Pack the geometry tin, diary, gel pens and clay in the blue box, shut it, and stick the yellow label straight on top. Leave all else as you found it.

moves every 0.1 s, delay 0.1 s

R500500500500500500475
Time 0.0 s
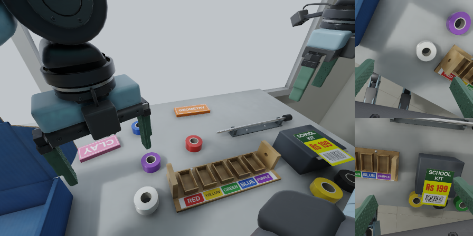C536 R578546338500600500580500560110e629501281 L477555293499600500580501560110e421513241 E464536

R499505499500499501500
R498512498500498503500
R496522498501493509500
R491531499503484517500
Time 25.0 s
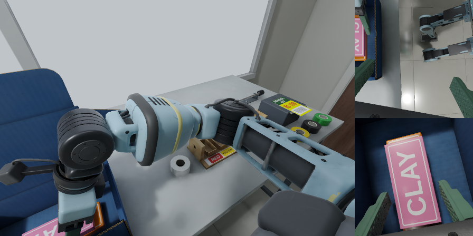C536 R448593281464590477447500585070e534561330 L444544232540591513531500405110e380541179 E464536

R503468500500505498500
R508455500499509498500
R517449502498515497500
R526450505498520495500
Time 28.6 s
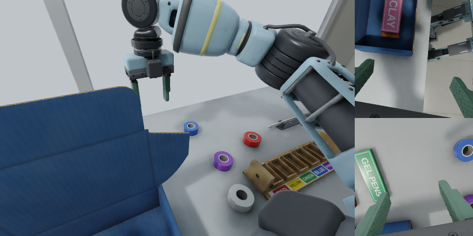C536 R484559347500600500588500548070e558525334 L444543232540591513531500405110e380540179 E464536

hold
hold
R495504497500500500507 L494500504500500500475
R489509493 L486500509
R480516487 L474501517499500500500
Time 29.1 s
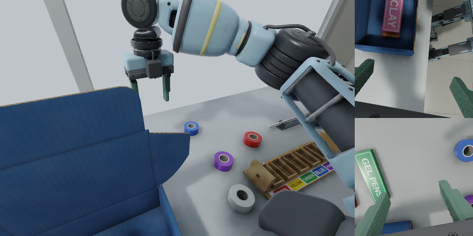C536 R483560346500600500588500547077e557525334 L443543233540591513531500405109e380541179 E464536

R472522481 L463502524497500500500e500505507
R466527477 L457503529496500500500e501496508
R464529475 L456505533496500501500e501487506
R466529476 L459508537496500501500e502482511
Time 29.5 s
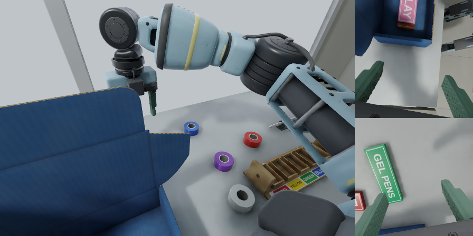C536 R472569338500600500588500547077e548528334 L428544243541591510531496405085e380542182 E464536

R471528481 L463512540495500501500e503482520
R482523489e488506497 L471517543495500501500e506483528
R493516495e494505499 L480523546495500502500e509489534
R498508499e499504500 L492527547496500502500e509500540
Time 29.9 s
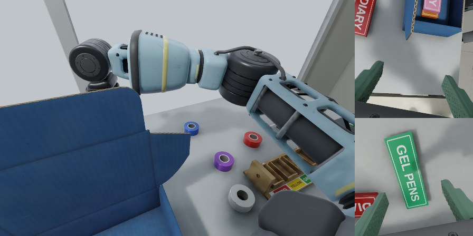C536 R460581330500600500588500548077e538533332 L412549260541591502530489405085e382535190 E464536

R500503500500500500500e499503500 L504530547497500501500e511507542
L515531546e513508539
L523531544502500500500e513510534
R500500500 L529530542505500500500
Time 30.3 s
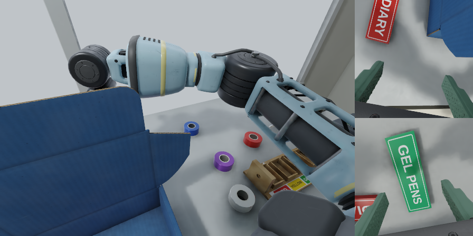C536 R460583329500600500588500548077e537534332 L413561280540592497530484406085e387536208 E464536

L532529539508500500500
L530529533509500500500
L525529526510499500500
L515524516508499500500
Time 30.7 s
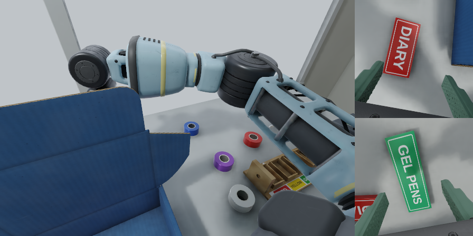C536 R460583329500600500588500548077e537534331 L425574297540592506530493405085e391543219 E464536

L506517506
L502509502
hold
L500500500
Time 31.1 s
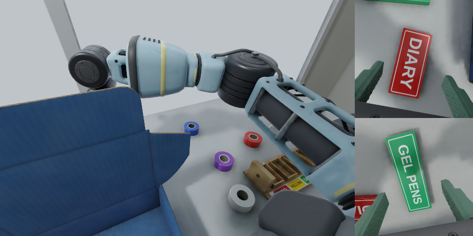C536 R460583329500600500588500548077e537534332 L429582302540591512531500405085e392548220 E464536

hold
R500502500500500500492 L500502500501500499492
R499509500 L501508501
R497517501 L501516502500501500500
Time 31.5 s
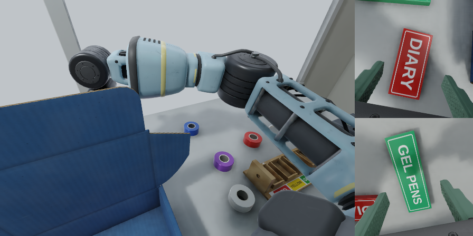C536 R460584329500600500588500548069e537534332 L429583302540590513531500405078e391548220 E464536

R496526501500499500500 L502525502
R497531501 L502530502
R498526500500499500500 L502525501
R499517500 L500517500
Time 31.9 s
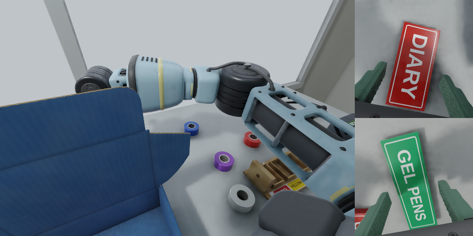C536 R458595329500600500587500548069e536540332 L430594303541591512530500404077e392553220 E464536

R500508500 L500508500
hold
hold
R500501500500500500477 L500501500500501500477
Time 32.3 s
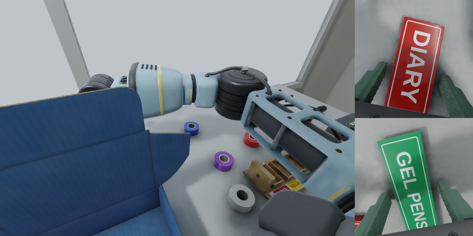C536 R458598329500600500587500549069e536542332 L430597303540591513530500405077e392556220 E464536

hold
R500500500
hold
hold
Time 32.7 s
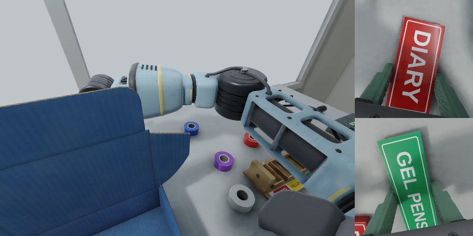C536 R458598329500600500587500549049e536542332 L430597303541591513529500404057e392556220 E464536

L501501500500500500495
R500500500500500500497
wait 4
R500492500 L500493500
R500482501 L500484500
R502470502e501482499 L498473499500499500500
R506461504 L494467495500498500500
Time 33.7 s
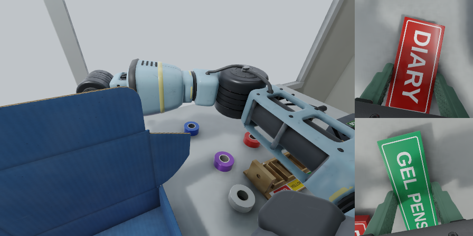C536 R458595330500600500587500549049e536541332 L430594303541591513529500404057e392554220 E464536

R519460512 L483468485500496501500e490482485
R531466521 L472475474500495501500e484485472
R539472528 L466481465500494500500e481492460
R543475531 L464486459500494500500e481496452
